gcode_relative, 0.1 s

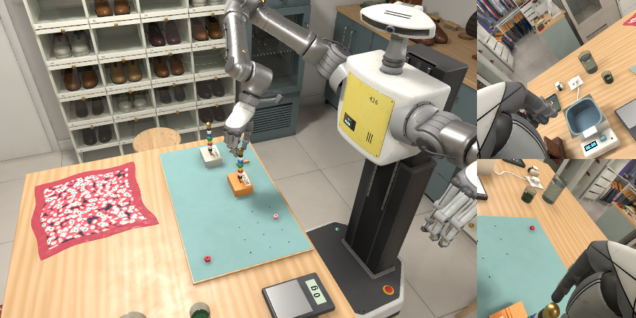R 527 -77 171, 0 -2 -100, 87 49 -1, 14, tips 15 30 134, 16 72 136, 7 47 80, -11 43 71. L 398 546 416, 0 0 -100, -100 0 0, 104, tips 9 10 133, 25 -112 135, 6 -113 135, -11 -113 131. Base. Camera 911 792 888, -31 -72 -62, -92 40 -1

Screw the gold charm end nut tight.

T1 G91 G1 X0.3 Y0.1 Z0.9 A0.1 B-0.1 C5.3 S13.5
